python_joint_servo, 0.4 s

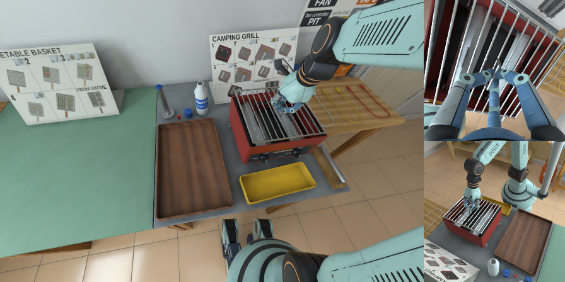R joints 6 -4 110 6 47 75, 439 -31 188, 29 3 -96, 9 -100 0, 0, tips 0 -6 146, 5 3 145, -6 3 146. Torso joints 191. Base. Head 0 57. Camera 47 210 576, 54 0 -84, 0 -100 0
arm.servo_j([0.108, -0.066, 1.924, 0.108, 0.816, 1.311])
arm.gripper.move(0.000)
arm.move_thumb(0.000, -0.006, 0.146)
arm.move_index(0.005, 0.003, 0.145)
arm.move_middle(-0.006, 0.003, 0.146)
torso.move(0.191)
base.move(0.000, 0.000, 0.000)
head.move(-0.001, 1.002)

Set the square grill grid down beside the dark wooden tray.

arm.servo_j([-0.073, -0.128, 1.925, -0.005, 0.870, 1.551])
arm.gripper.move(0.010)
arm.move_thumb(0.000, 0.009, 0.136)
arm.move_index(-0.013, -0.007, 0.132)
arm.move_middle(0.013, -0.007, 0.132)
